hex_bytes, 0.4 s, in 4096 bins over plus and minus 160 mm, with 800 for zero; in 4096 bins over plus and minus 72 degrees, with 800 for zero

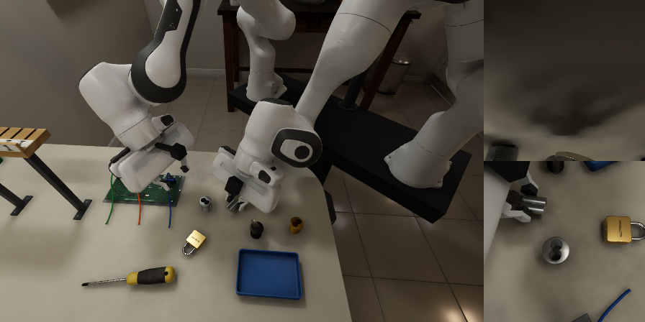R -168 446 358, 49 82 -29, -52 0 -86, 52. L -19 521 330, -34 86 -37, 76 2 -65, 25. Camera 1356, 0 74 68, 100 0 0

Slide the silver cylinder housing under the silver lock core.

86E7C78BC8008008005996DA8BD5A18CC83160FCF9
